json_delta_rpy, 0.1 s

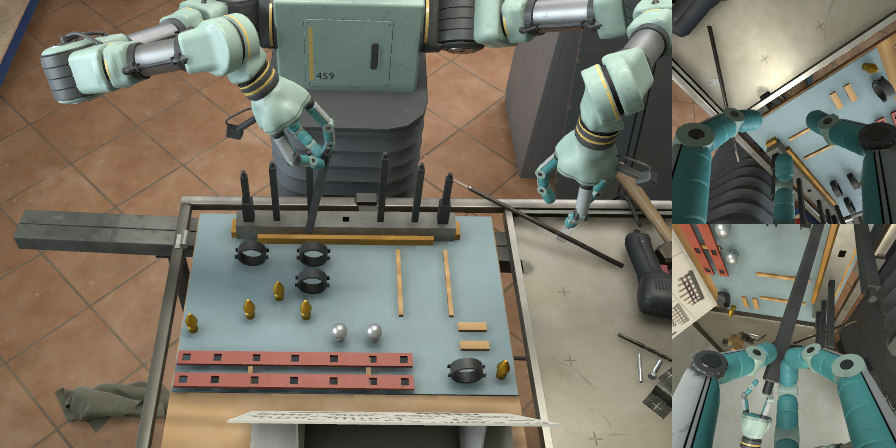R 407 -32 310, 12 58 -81, -92 38 13, 5, tips 0 -16 145, 7 5 143, -2 6 145. L 466 363 274, 0 -1 -100, 100 -5 0, 46, tips 0 31 147, 27 -15 147, -27 -15 146. Base. Camera 1276 20 1186, -64 -2 -77, -4 100 0

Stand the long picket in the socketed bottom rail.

{"right": {"position": {"x": -12.8, "y": 5.8, "z": 0.0}, "rotation": {"roll": 1.6, "pitch": -1.3, "yaw": 3.2}, "grip": 0.15}}
